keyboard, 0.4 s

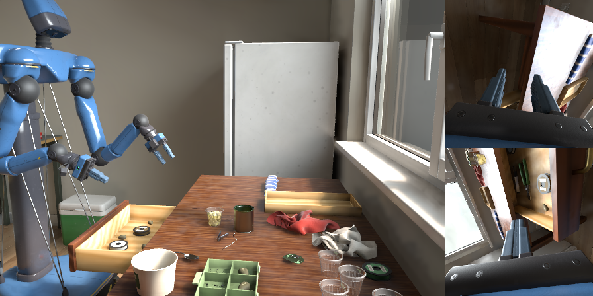R -475 374 1426, 87 47 -14, -46 88 8, 0. L -269 356 1754, 58 81 -10, 80 -59 -15, 44. Base. Camera 1215, 0 17 99, 100 0 0

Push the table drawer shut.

R> f34 z3 L> f34
